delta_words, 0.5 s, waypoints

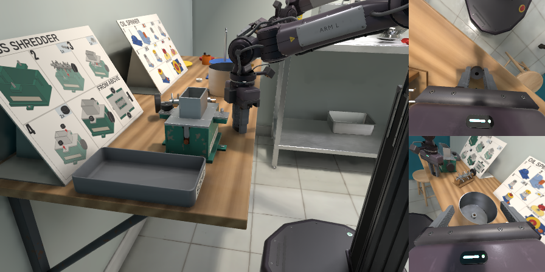R 180 167 1176, -72 41 -56, -69 -35 63, 110. L 101 334 762, 0 100 0, 39 0 -92, 28. Base. Camera 351, 0 43 90, 100 -1 0

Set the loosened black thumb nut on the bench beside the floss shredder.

R right 0 tipaway 0 L down 2 tipaway 0 open 18 B500500500
